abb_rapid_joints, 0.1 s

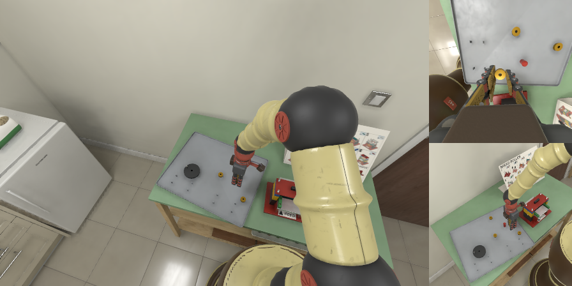R joints -6 5 44 103 1 28 -59, 481 49 135, 0 1 -100, 90 -44 -1, 25. Torso joints 349. Base. Camera 53 188 974, 61 -4 -79, -6 -100 0
MoveAbsJ [-5.7,5.2,43.9,102.5,1.2,28.3,-59.1], vmax, fine, tool0;
g_MoveTo 25.0;
Set_torso [349.4];
Set_base [0.0,0.0,0.0];

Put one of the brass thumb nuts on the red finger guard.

MoveAbsJ [-3.3,3.9,43.4,103.4,0.0,29.5,-70.3], vmax, fine, tool0;
g_MoveTo 1.5;
